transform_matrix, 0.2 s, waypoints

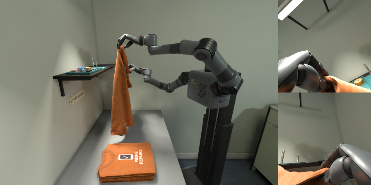R 602 -442 565, 95 7 -30, 28 -62 73, 0, tips 16 40 124, 24 53 125, 6 51 126, -13 48 121. L 678 -151 759, 74 -21 -64, -64 6 -77, 0, tips 16 -38 124, 24 -52 125, 6 -53 126, -13 -47 121. Base. Camera 808 785 722, -26 -92 -29, -96 27 -2
right matrix: 0.136 0.281 0.950 0.602 0.778 -0.623 0.074 -0.442 0.613 0.729 -0.304 0.565; gripper: 0.000; thumb: 0.016 0.040 0.124; index: 0.024 0.053 0.125; middle: 0.006 0.051 0.126; ring: -0.013 0.048 0.121
left matrix: -0.204 -0.641 0.740 0.678 -0.975 0.063 -0.214 -0.151 0.090 -0.765 -0.637 0.759; gripper: 0.000; thumb: 0.016 -0.038 0.124; index: 0.024 -0.052 0.125; middle: 0.006 -0.053 0.126; ring: -0.013 -0.047 0.121
base: 0.000 0.000 0.000

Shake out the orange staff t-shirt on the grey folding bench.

right matrix: 0.177 0.293 0.939 0.598 0.835 -0.550 0.014 -0.463 0.520 0.782 -0.342 0.588; thumb: 0.020 0.069 0.110; index: 0.023 0.037 0.118; middle: 0.006 0.040 0.121
left matrix: -0.213 -0.629 0.748 0.676 -0.974 0.075 -0.214 -0.151 0.079 -0.774 -0.628 0.755; thumb: 0.021 -0.069 0.110; index: 0.023 -0.033 0.117; middle: 0.006 -0.043 0.121; ring: -0.012 -0.047 0.121
